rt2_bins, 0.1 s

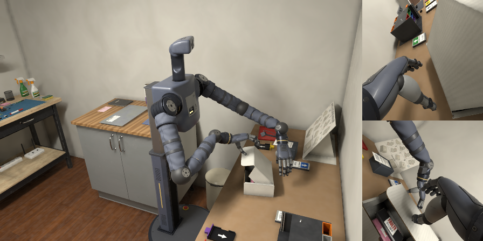R 451 24 1013, 58 16 -80, 58 60 55, 69, tips 15 6 125, 21 89 125, 4 90 126, -13 90 121, -28 92 108. L 608 68 893, -1 0 -100, -33 94 0, 96, tips 15 12 123, 21 -105 124, 4 -106 125, -13 -107 122, -28 -104 102. Base. Camera 730 -1289 1789, -43 81 -41, 89 44 -7

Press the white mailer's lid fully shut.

0 127 128 126 127 129 123 72 128 128 128 128 128 128 128 128 128 128 128 128 128 128 128 124 126 121 128 128 125 0 128 128 128 128 128 128 128 128 128 128 128 128 128 128 128 128 128 128
